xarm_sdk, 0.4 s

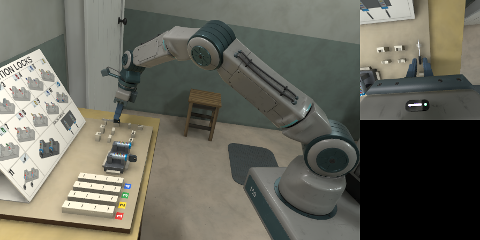R 564 -465 892, 23 -5 -97, -21 -98 0, 16. Base. Camera 572 464 1390, -23 -85 -47, -97 19 14
arm.set_servo_cartesian([564.2, -465.1, 891.9, -179.8, -13.4, -12.4])
arm.set_gripper_position(122)
base.move(0.0, 0.0, 0.0)

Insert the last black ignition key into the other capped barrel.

arm.set_servo_cartesian([564.0, -465.1, 873.7, -179.9, -14.0, -12.4])
